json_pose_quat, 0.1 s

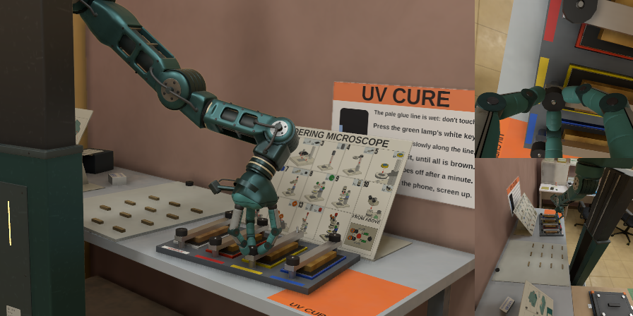R 42 -489 61, 0 -1 -100, 92 -39 0, 21, tips 0 -20 152, 17 10 151, -15 9 151. Base. Camera -1015 -1041 467, 86 48 -18, 49 -87 2
{"arm": {"position": [0.042, -0.489, 0.061], "rotation": [0.002, 0.833, 0.553, -0.004], "gripper": 0.021, "thumb": [0.000, -0.020, 0.152], "index": [0.017, 0.010, 0.151], "middle": [-0.015, 0.009, 0.151]}, "base": [0.000, 0.000, 0.000]}

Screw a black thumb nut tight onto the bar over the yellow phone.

{"arm": {"position": [0.043, -0.487, 0.062], "rotation": [0.001, 0.854, 0.520, 0.000], "gripper": 0.006, "thumb": [0.000, 0.003, 0.140], "index": [-0.009, -0.005, 0.134], "middle": [0.010, -0.006, 0.134]}, "base": [0.000, 0.000, 0.001]}
